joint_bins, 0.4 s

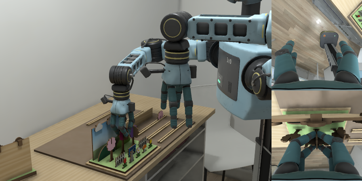R joints 85 34 -93 98 -94 86 13, 465 -110 110, -2 -2 -100, -62 -78 2, 0, tips 19 -7 130, 19 6 131, -19 6 131, -19 -7 131. L joints 0 124 20 119 -51 89 -56, 363 306 335, 0 0 -100, 0 -100 0, 112, tips 19 66 131, 19 -66 131, -19 -66 131, -19 66 131. Torso joints 746. Base. Camera 569 1188 676, -11 -95 -30, -99 12 -1

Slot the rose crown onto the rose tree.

128 128 128 128 128 129 128 5 128 106 140 128 161 152 128 159 152 128 95 152 128 128 128 128 128 128 128 255 128 128 128 128 128 128 128 128 128 128 128 128 128 128 128 128
